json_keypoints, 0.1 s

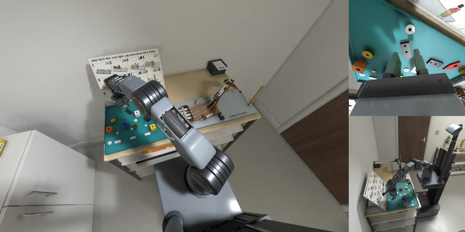R 585 290 57, 0 0 -100, 57 -82 0, 32. Base. Camera 8 145 682, 54 -17 -82, -30 -95 0
{"arm": {"points": [585.4, 290.7, 176.9, 570.4, 311.9, 56.8, 600.2, 268.8, 56.9]}, "base": [0.0, 0.0, 0.000]}

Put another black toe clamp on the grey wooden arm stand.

{"arm": {"points": [585.2, 291.8, 174.6, 570.7, 313.5, 54.6, 600.5, 270.4, 54.6]}}
